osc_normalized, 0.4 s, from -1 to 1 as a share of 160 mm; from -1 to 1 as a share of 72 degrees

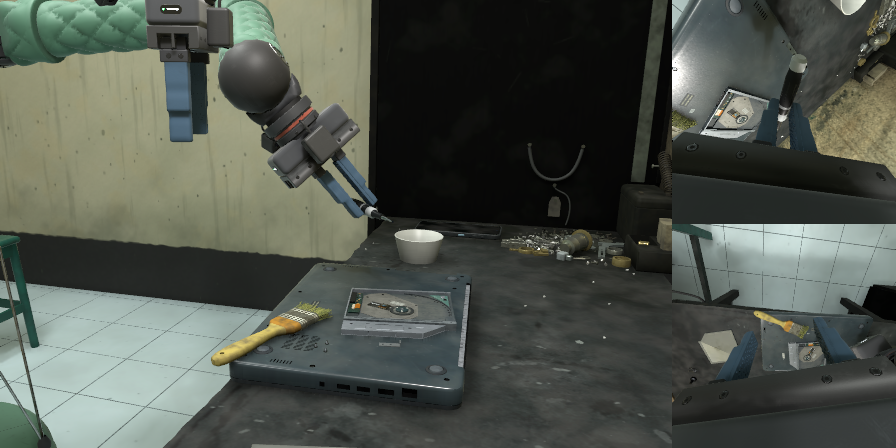R 855 -296 244, -1 0 -100, -30 95 0, 70. L 989 -101 134, 61 20 -77, 60 52 61, 14. Camera 1162 -847 292, -26 94 -24, 96 27 0

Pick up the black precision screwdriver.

[0.176, 0.101, 0.062, -0.001, -0.005, 0.299, 0.46, -0.032, 0.003, 0.067, 0.213, -0.030, -0.214, 1.00]
